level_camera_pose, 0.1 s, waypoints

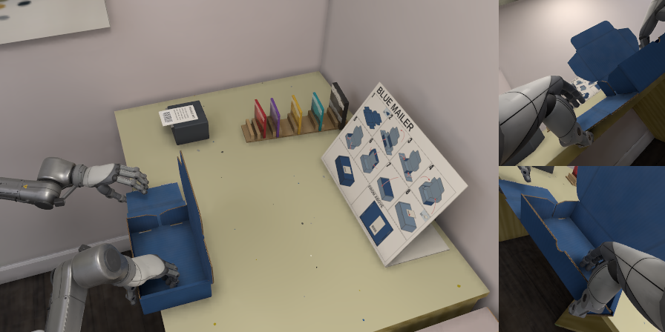R -238 1053 629, -5 100 -4, 77 6 64, 78, tips 11 4 134, 25 98 136, 6 98 135, -11 99 131. L -321 1047 928, 73 68 -4, -68 73 4, 62, tips 12 -11 134, 25 -90 135, 6 -89 135, -11 -90 131. Base. Camera 1074, 0 71 71, 100 -1 0
R441763407495600496577506564078t500500500i500500500m500500500r500500500 L420762482573568496432573504062t500500500i500500500m500500500r500500500 B500500500

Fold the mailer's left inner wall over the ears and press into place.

R440766407492599493576510564084i500505499m502506502 L421752481570572497428570504061t500499500
